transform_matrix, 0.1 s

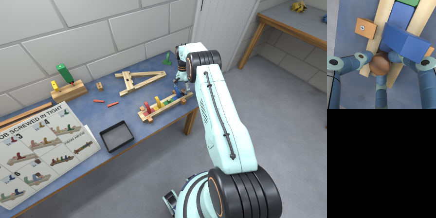R 519 -274 46, -30 5 -95, 94 -15 -31, 28, tips 0 -23 146, 19 9 146, -19 11 146. Base. Camera 34 172 760, 50 -30 -82, -51 -86 0
matrix: 0.155 0.940 -0.304 0.519 0.988 -0.146 0.052 -0.274 0.005 -0.308 -0.951 0.046; gripper: 0.028; thumb: 0.000 -0.023 0.146; index: 0.019 0.009 0.146; middle: -0.019 0.011 0.146
base: 0.000 0.000 0.000

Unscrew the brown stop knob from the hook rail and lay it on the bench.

matrix: 0.177 0.937 -0.302 0.520 0.984 -0.167 0.059 -0.272 0.005 -0.308 -0.951 0.046; gripper: 0.015; thumb: 0.000 -0.024 0.146; index: 0.019 0.010 0.146; middle: -0.020 0.011 0.146
